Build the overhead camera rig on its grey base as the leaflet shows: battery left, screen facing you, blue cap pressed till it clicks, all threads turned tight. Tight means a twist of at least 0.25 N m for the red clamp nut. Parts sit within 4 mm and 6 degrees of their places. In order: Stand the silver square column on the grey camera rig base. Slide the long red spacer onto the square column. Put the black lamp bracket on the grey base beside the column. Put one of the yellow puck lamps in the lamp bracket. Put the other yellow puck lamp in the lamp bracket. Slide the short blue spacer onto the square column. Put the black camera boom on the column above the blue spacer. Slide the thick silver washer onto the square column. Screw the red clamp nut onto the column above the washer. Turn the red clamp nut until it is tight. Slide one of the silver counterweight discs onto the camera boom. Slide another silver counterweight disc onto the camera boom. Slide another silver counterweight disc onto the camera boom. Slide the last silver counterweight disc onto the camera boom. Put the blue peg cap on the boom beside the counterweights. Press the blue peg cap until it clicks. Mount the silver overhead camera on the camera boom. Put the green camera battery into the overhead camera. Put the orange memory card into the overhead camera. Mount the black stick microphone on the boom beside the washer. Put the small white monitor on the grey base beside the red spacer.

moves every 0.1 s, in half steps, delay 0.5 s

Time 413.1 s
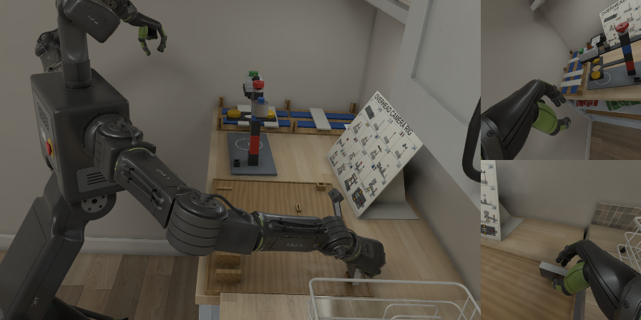C527 R584677471499583556600501501030t515525624i524570625m506570625r491541564l478539559e492616415 L436604649513599511421517441031t515476624i523430625m506431625r490460566l479461559e352607642

Ri500496500m500495500
Ri500496500m500495500
Ri500496500m500495500
Ri500496500m500499500
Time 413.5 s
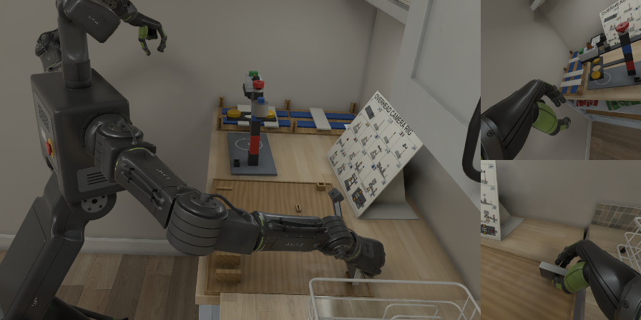C527 R584677471499583556600501501021t515527624i524564625m506562625r491541564l478539559e492616415 L436604649513599511421517440031t515476624i523430625m506431625r490460566l479461559e352607642

Ri500496500m500500499
Ri500495500
Rt500506499i499498499m500497499
Rt501517496i498494497m499492497r499500500l501500498
